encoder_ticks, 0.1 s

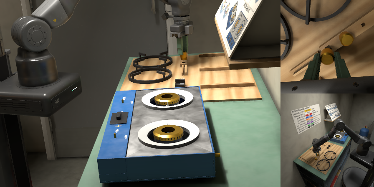R joints -53 58 63 0 59 70, 486 460 895, 0 0 -100, 29 96 0, 27. Torso joints 499. Base. Camera 1037 -1394 1416, -36 87 -34, 93 35 -8
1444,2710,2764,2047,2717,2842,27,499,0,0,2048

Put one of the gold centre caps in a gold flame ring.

1465,2667,2791,2047,2735,2821,0,499,0,0,2048
